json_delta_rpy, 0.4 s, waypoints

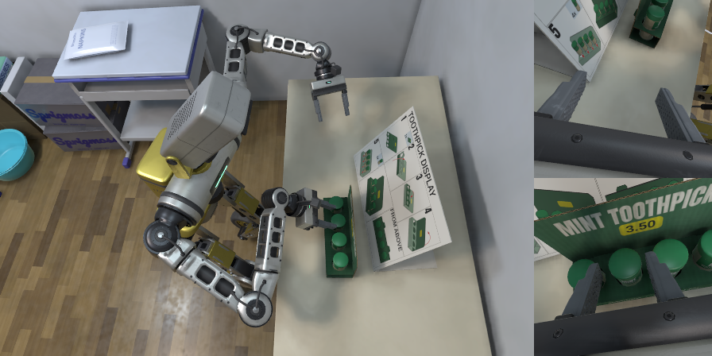R 425 55 119, 71 28 -65, 36 -93 0, 51. L 321 385 165, 46 -68 -58, -83 -56 0, 81. Base. Camera 516 -357 1172, -27 39 -88, 91 39 -11

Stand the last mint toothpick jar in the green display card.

{"right": {"position": {"x": -33.8, "y": -29.8, "z": 50.5}, "rotation": {"roll": 0.1, "pitch": -0.1, "yaw": 7.4}, "grip": 0.65}, "left": {"position": {"x": -0.1, "y": -0.1, "z": 0.1}}, "base": {"forward": 0.1, "left": 0.0, "turn_left": 0.0}}
